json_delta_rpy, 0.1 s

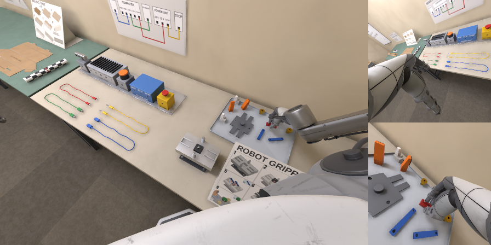R 436 -604 57, 0 0 -100, 79 -61 0, 12, tips 17 38 133, 24 66 135, 6 65 134, -11 47 60. L 473 398 373, 0 0 -100, -100 0 0, 104, tips 9 10 133, 25 -112 135, 6 -113 135, -11 -113 131. Base. Camera 123 -23 726, 56 -18 -81, -30 -95 0

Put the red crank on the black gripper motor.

{"right": {"position": {"x": -0.3, "y": 17.3, "z": 7.5}, "rotation": {"roll": 0.2, "pitch": -0.1, "yaw": 9.3}, "grip": 0.00}}
